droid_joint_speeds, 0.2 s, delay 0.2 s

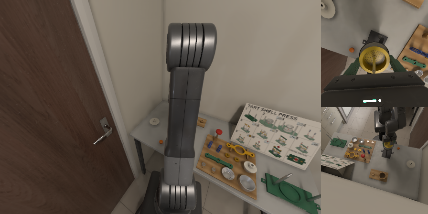R joints -11 27 108 0 45 1, 437 5 178, 0 0 -100, 17 -99 0, 84. Torso joints 508. Base. Camera -86 21 760, 75 18 -63, 24 -97 0

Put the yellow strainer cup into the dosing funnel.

[0.00, 0.00, 0.00, 0.00, 0.00, 0.00, 0.11, 0.000, 0.000, 0.000, 0.00]
